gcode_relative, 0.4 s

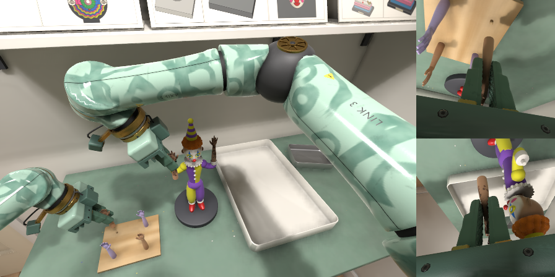R 473 -73 297, -1 -45 -89, 100 -5 1, 9. L 531 123 100, 0 -45 -89, 100 1 -1, 10. Base. Camera 161 -33 599, 73 -31 -61, -39 -92 0

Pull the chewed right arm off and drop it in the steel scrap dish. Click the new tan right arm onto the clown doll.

T1 G91 G1 X-51.9 Y-61.2 Z11.4 A5.9 B-1.4 C-13.0 S0.4
T2 G91 G1 X-1.9 Y-3.2 Z38.6 A0.0 B0.0 C-0.5 S0.0
